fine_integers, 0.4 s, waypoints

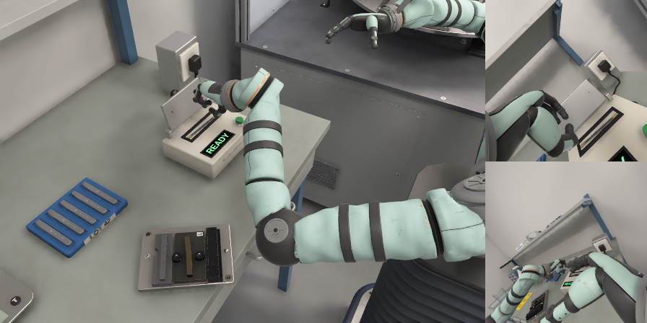R 415 -126 266, -8 98 -16, 100 7 -3, 81, tips 13 -10 103, 18 89 104, 3 90 105. L 658 97 133, 38 -8 -92, -92 6 -39, 3, tips 14 -28 91, 15 -51 91, 5 -36 62. Camera 191 734 743, 36 -61 -70, -87 -50 0
41505,-12591,26632,-12872,-13426,-10512,8060,1259,-1032,10331,1784,8896,10429,338,8961,10529,65791,9705,13322,-19481,21054,-4766,347,1417,-2768,9053,1533,-5114,9141,533,-3636,6185

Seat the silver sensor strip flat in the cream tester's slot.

41501,-12561,26631,-12880,-13435,-10516,8060,1258,-1031,10331,1785,8896,10429,337,8960,10529,63237,11907,16193,-18596,20372,-7019,362,1420,-2746,9059,1534,-5064,9133,532,-3644,6168
